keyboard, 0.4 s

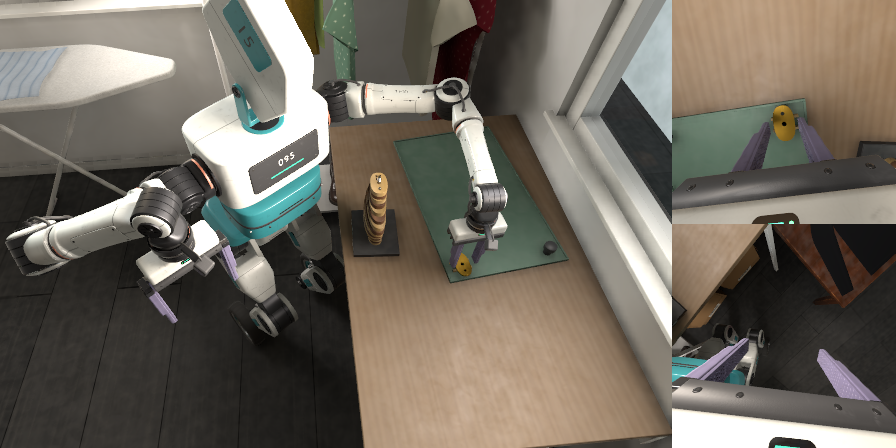R -276 774 405, 0 100 0, -75 0 -66, 128. L 327 1024 631, 0 100 0, -98 0 -19, 52. Base. Camera 1866, -1 80 59, 100 2 0

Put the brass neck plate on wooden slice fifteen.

L> f9
